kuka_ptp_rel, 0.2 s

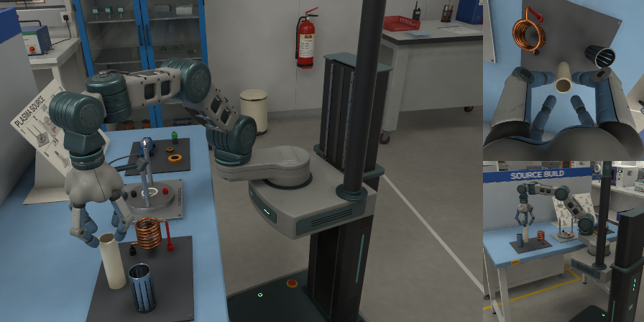R joints 16 -48 33 60 -2 87 -9, 609 203 1037, 0 0 -100, 73 69 0, 49, tips 0 -34 157, 34 0 157, 0 34 157, -34 0 157. Torso joints 569. Base. Camera 601 934 1552, -34 -81 -47, -92 40 -3

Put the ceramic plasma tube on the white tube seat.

PTP_REL {A1 0.80, A2 -1.11, A3 0.40, A4 1.73, A5 0.66, A6 -2.13, A7 -0.35}
GRIP(49.6)
